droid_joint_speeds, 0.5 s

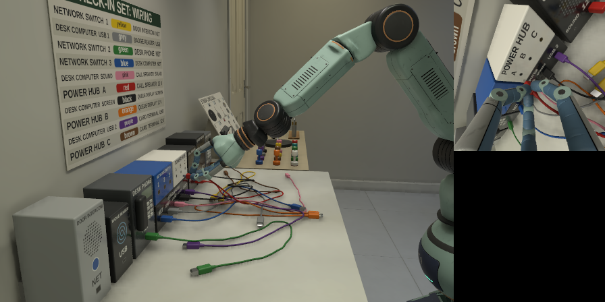R joints -11 18 104 50 -12 135, 656 90 109, 81 1 -58, -58 0 -81, 4, tips 0 -5 145, 12 4 147, -11 5 147. Torso joints 115. Base. Camera 393 1000 381, 18 -96 -22, -98 -19 -1

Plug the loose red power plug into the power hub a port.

[0.00, 0.03, -0.05, 0.04, -0.01, -0.03, 1.00, 0.000, 0.000, 0.000, 0.000, 0.000, 0.000, 0.000, 0.000, 0.000, 0.000, 0.000, 0.000, 0.000]
